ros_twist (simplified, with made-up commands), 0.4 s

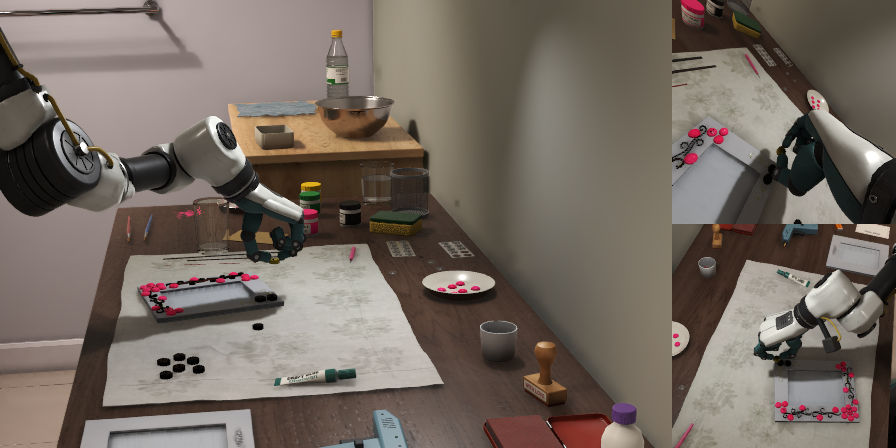R 399 -469 742, 1 0 -100, 69 -72 0, 4, tips 17 32 107, 18 58 108, 7 44 71, -10 40 63, -21 39 57. Camera -1117 -1075 1249, 91 31 -26, 31 -95 -2

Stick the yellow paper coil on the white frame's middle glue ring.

twist: {linear: {x: 0.002, y: 0.029, z: -0.048}, angular: {x: 0.00, y: 0.00, z: -0.01}}
gripper: {position: 0.001}
thumb: {thumb_x: 0.000, thumb_y: 0.000, thumb_z: 0.000}
index: {index_x: 0.000, index_y: 0.000, index_z: 0.000}
middle: {middle_x: 0.000, middle_y: 0.000, middle_z: 0.000}
ring: {ring_x: 0.000, ring_y: 0.000, ring_z: 0.000}
little: {little_x: 0.000, little_y: 0.000, little_z: 0.000}
